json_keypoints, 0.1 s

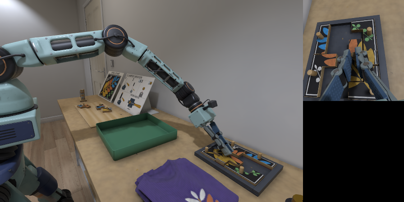R 662 -402 57, 12 -71 -70, -99 -17 0, 11. Base. Camera 137 -635 385, 57 78 -27, 81 -59 0
{"arm": {"points": [648.1, -317.2, 140.6, 677.5, -399.6, 57.0, 647.1, -404.8, 57.2]}, "base": [0.0, 0.0, 0.000]}

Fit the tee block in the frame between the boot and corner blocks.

{"arm": {"points": [646.7, -317.1, 135.4, 670.7, -400.4, 51.9, 651.0, -403.8, 52.0]}, "base": [0.0, -0.1, 0.000]}
